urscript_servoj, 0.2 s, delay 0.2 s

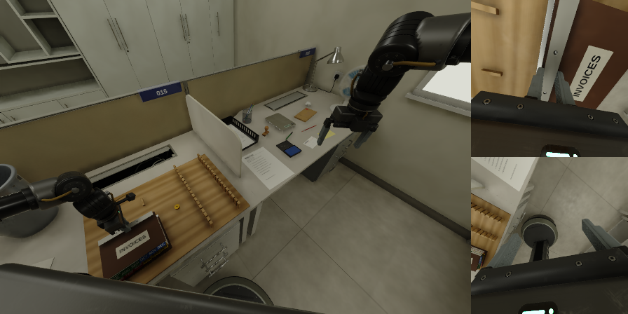R joints 125 28 -126 90 -72 31 147, 569 -285 428, 0 0 -100, 0 -100 0, 110. L joints 27 76 -56 112 -69 -22 72, 316 493 100, 0 0 -100, -72 -70 0, 21. Torso joints 830. Base. Camera 130 10 776, 69 8 -72, 12 -99 0
servoj([2.1856, 0.4884, -2.2024, 1.5760, -1.2570, 0.5333, 2.5707]) # right
rq_move(0) # right
servoj([0.4780, 1.3291, -0.9702, 1.9631, -1.2014, -0.3778, 1.2585]) # left
rq_move(206) # left
set_torso([0.830])
set_base([0.000, 0.000, 0.0000])

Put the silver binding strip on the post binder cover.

servoj([0.4748, 1.3268, -0.9715, 1.9591, -1.1965, -0.3805, 1.2535]) # left
rq_move(255) # left
set_base([0.000, 0.000, 0.0001])
